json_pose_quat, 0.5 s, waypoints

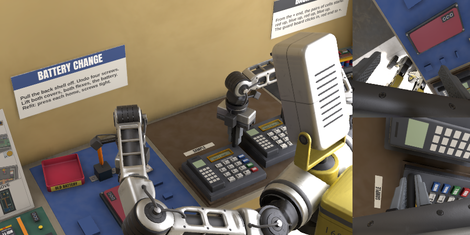R 394 -160 61, 0 0 -100, -100 -9 0, 14. L 410 280 187, 0 0 -100, 45 -89 0, 110. Base. Camera -405 1052 1235, 52 -61 -60, -77 -64 -1
{"right": {"position": [0.394, -0.160, 0.061], "rotation": [0.000, 0.738, -0.675, 0.001], "gripper": 0.014}, "left": {"position": [0.410, 0.280, 0.187], "rotation": [0.001, 0.973, 0.231, 0.001], "gripper": 0.110}, "base": [0.000, 0.000, 0.000]}

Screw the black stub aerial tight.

{"right": {"position": [0.394, -0.160, 0.060], "rotation": [0.001, 0.237, -0.971, 0.001], "gripper": 0.000}, "left": {"position": [0.410, 0.280, 0.186]}}
